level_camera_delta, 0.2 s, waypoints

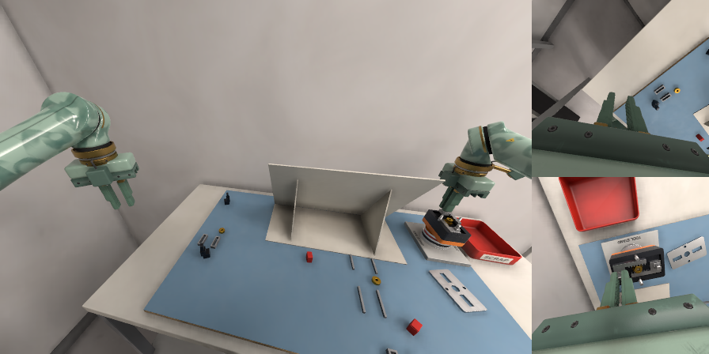R 552 356 417, 3 100 -1, -20 -1 -98, 6. L -363 288 354, 0 100 0, 93 0 38, 20. Base. Head -8 31. Camera 497, 0 52 86, 100 0 0

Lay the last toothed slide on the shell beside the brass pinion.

R497503501498500488494 L500500500 B500500500
